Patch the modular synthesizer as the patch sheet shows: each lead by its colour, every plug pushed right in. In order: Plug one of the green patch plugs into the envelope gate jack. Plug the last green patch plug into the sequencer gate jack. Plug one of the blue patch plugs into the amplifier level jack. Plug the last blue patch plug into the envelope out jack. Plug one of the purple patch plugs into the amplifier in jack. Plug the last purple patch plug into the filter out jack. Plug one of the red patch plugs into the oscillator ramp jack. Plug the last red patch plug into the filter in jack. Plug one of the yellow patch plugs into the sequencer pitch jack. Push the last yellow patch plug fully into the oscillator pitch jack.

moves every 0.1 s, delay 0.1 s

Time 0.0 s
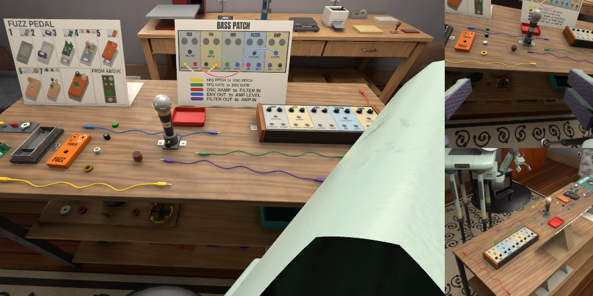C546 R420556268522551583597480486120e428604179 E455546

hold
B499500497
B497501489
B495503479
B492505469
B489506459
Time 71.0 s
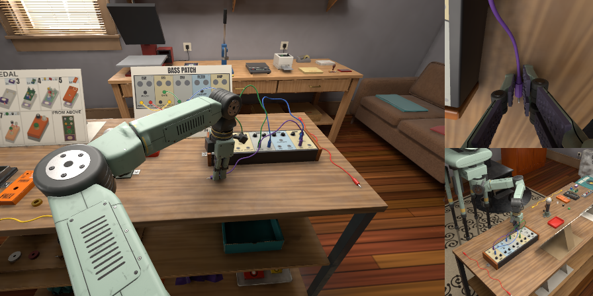C536 R496614375492600497535500406011e439559311 E496536

hold
hold
hold
R501487500
R504474501502499499500
R514469503508496496500
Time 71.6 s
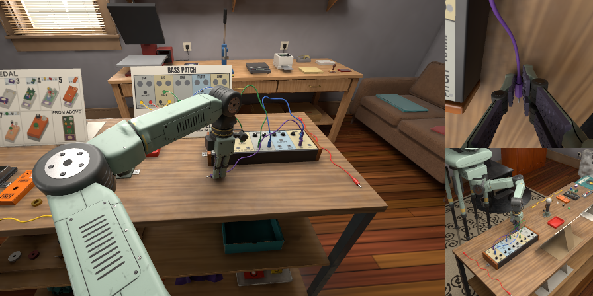C536 R496611375492600497535500406010e439558311 E496536

R524473505513492493500
R530480506515490492500
R532484507516488492500
R534486507516487492500
R535488507515488493500
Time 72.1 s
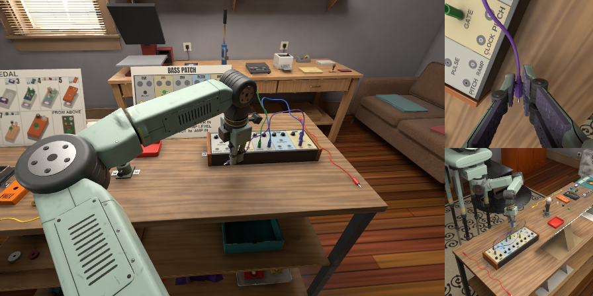C536 R510599378503597522552518416010e439552309 E496536

R538488507514488494500
R538488507512488495500
R538488507511487495500e522495515
R539488507510487495500e524505520
R540487507510487494500e528503520
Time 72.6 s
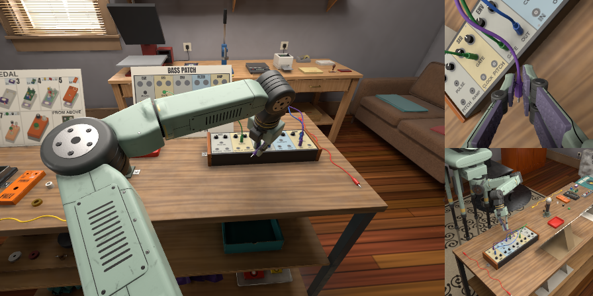C536 R531592382504589545572529437010e447548313 E496536

R539487507510486494500e531496517
R538486506510486494500e532502518
R537487505510486493500e533505518
R534488506510486491500
R530487505511486491500
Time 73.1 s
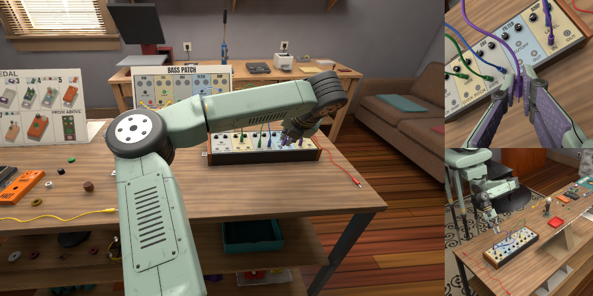C536 R552585385500579561589528464010e464549323 E496536

R526487505512486490500
R520490505513486490500
R515492505515487490500
R511493504517488491500
R507496505519488492500
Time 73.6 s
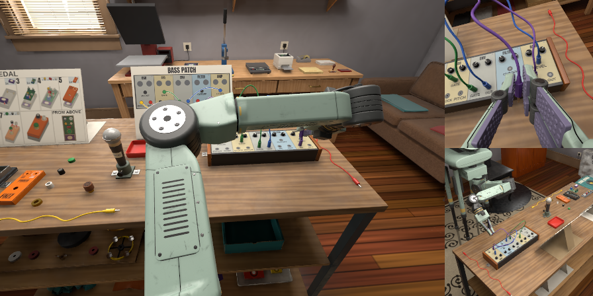C536 R564579388495562579599515494010e477546327 E496536

R503499506520488493500
R499501506521489495500
R497504507521489498500
R494510510522490500500e523503504
R493517513521491501500e523507505
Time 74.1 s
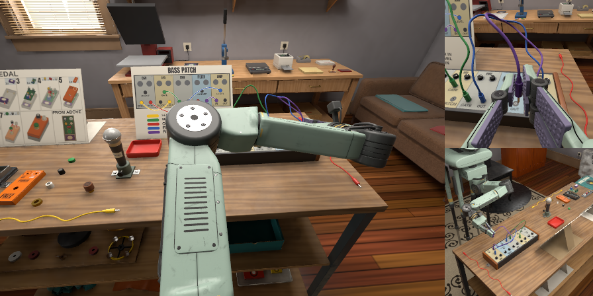C536 R564579392481528594598502519010e486547329 E496536

R492522514515494502500
R493525513508496501500
R496522508e508507503
R499517503e508496499
R500508500500500501500e506494498
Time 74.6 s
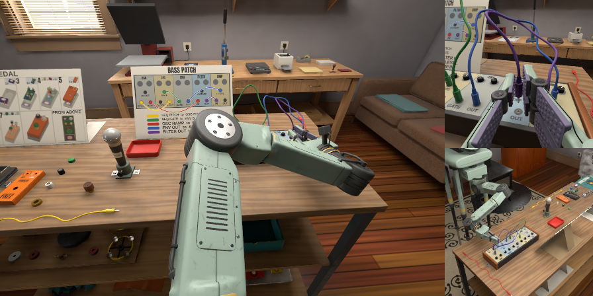C536 R561591398472508596596499528010e494553331 E496536

R500503500
hold
hold
hold
hold
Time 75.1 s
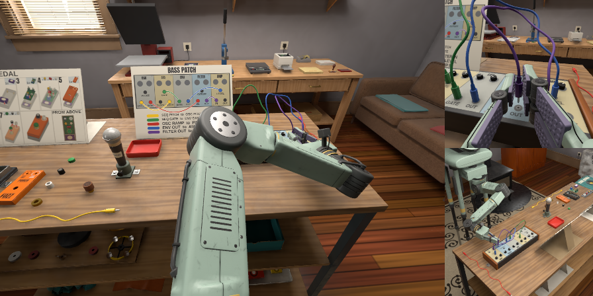C536 R561592398472508596596500528010e496551331 E496536

R500502499
R500504499
R500505499
R500505500
R500506500
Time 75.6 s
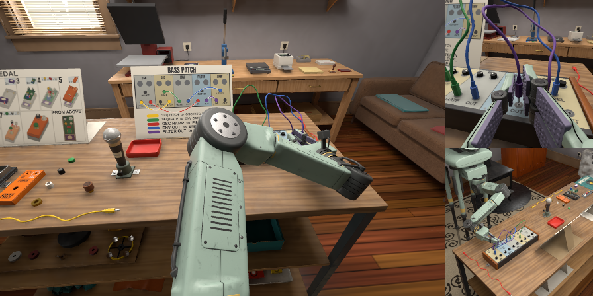C536 R561594397472508596596500528010e496552331 E496536

R500507500
hold
hold
R500502500
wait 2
R500506500
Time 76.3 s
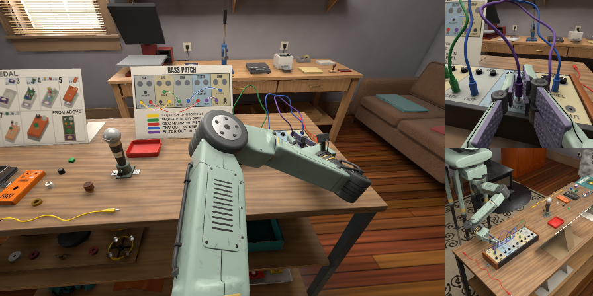C536 R561596397472508596596500528010e496553332 E496536

R500510500
R500512500e503502501
R500511500e504496499
R500512500e504496499
Re503497499
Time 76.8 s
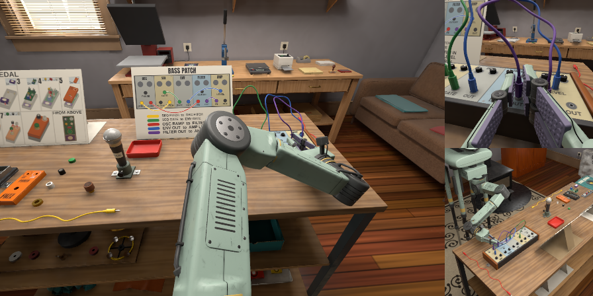C535 R561598398472506596596500528010e498554332 E496536

R500508500
hold
R500505500
R500502500
R500500500
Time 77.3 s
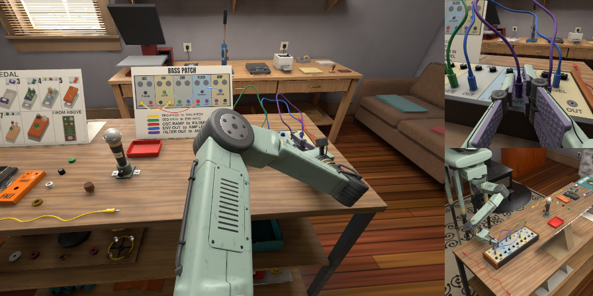C536 R561598398472506596596500528010e499552331 E496536

R500499500
hold
hold
hold
hold
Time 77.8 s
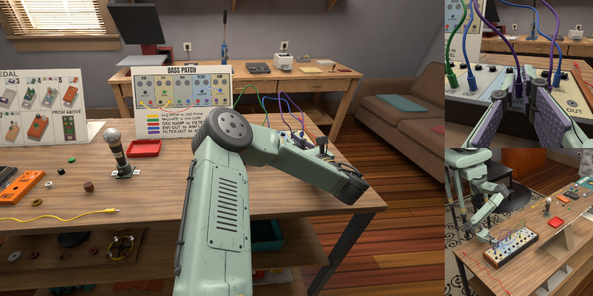C536 R561598397472508596596500528010e498552331 E496536

hold
R500499500500500500513
hold
R500500500
hold
hold
